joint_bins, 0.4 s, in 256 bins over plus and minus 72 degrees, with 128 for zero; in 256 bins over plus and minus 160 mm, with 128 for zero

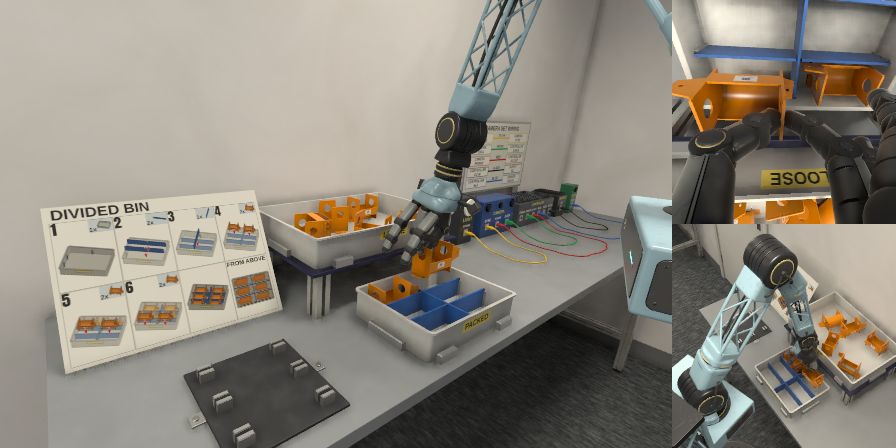R joints 20 29 5 135 19 6 -107, 541 -111 153, 19 2 -98, 29 95 8, 0, tips 0 -14 175, 30 94 176, 0 7 177, -30 95 176. Torso joints 602. Camera 232 717 454, 54 -79 -28, -82 -58 4

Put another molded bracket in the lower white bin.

131 138 132 127 126 118 128 0 128 128 128 128 128 128 128 128 128 128 128 128 128
